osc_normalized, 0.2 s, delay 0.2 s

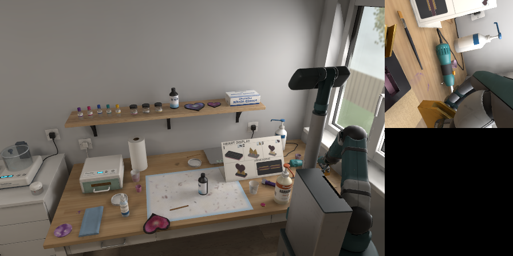R 299 617 110, 50 13 -85, -25 97 0, 12, tips 15 32 125, 21 58 125, 4 59 126. Base. Camera -571 -749 1121, 3 89 -45, 100 -4 -2

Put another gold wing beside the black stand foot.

[-0.007, -0.022, 0.010, -0.006, -0.002, 0.005, 1.00, 0.000, 0.000, 0.000, 0.000, 0.000, 0.000, 0.000, 0.000, 0.000, 0.000, 0.000, 0.000]
